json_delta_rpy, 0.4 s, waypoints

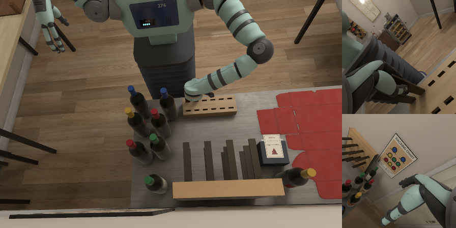R 329 -237 687, 0 0 -100, 100 0 0, 81, tips 13 -10 103, 18 89 104, 3 90 105. L 261 150 170, 0 0 -100, 100 0 0, 6, tips 13 -27 104, 18 -46 106, 3 -46 106. Base. Camera 797 129 1140, -39 -10 -91, 2 99 -12

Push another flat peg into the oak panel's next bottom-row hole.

{"right": {"position": {"x": 0.1, "y": 0.0, "z": 0.0}, "rotation": {"roll": -0.1, "pitch": 0.0, "yaw": 0.0}}, "left": {"position": {"x": 0.7, "y": 0.4, "z": 17.7}, "rotation": {"roll": 0.0, "pitch": -0.1, "yaw": 0.0}, "grip": 0.00, "thumb": {"thumb_x": 0.0, "thumb_y": -5.8, "thumb_z": -1.0}, "index": {"index_x": 0.0, "index_y": 5.1, "index_z": -2.0}, "middle": {"middle_x": 0.0, "middle_y": 0.4, "middle_z": -0.9}}, "base": {"forward": 0.0, "left": -0.2, "turn_left": 0.0}}
